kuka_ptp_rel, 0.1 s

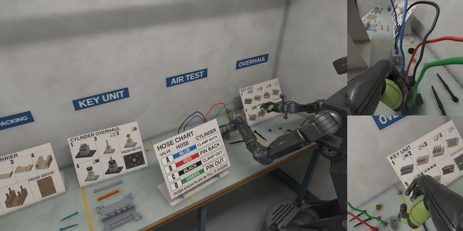R joints 42 27 -67 121 -12 -87 142, 515 -37 205, 65 57 -50, 65 -76 -2, 12, tips 17 28 107, 17 66 108, 6 44 74, -10 40 66, -21 39 60. L joints 36 28 -38 82 -10 -78 130, 641 317 99, 69 -7 -72, -11 -99 0, 0, tips 21 -44 80, 18 -47 124, 7 -43 75, -10 -40 66, -22 -39 60. Torso joints 471. Base. Camera -248 1278 1055, 69 -50 -52, -61 -79 -5

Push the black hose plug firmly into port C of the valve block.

R: GRIP(11.9)
